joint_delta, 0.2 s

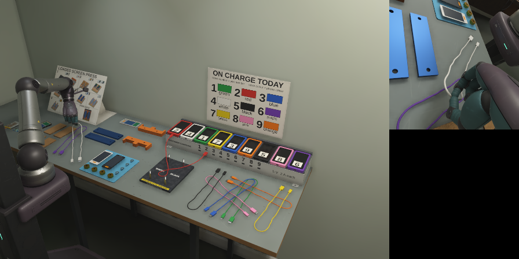R joints -48 56 -30 58 10 101 152, 511 255 881, 3 5 -100, -64 -77 -6, 0, tips 18 40 106, 19 50 108, 6 45 63, -10 42 56, -22 41 51. Torso joints 595. Base. Camera -620 -1150 1802, 76 42 -49, 49 -87 0

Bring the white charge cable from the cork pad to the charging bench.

R479401491569469476445500t504522483i506480483m500500500r500501500l501499501
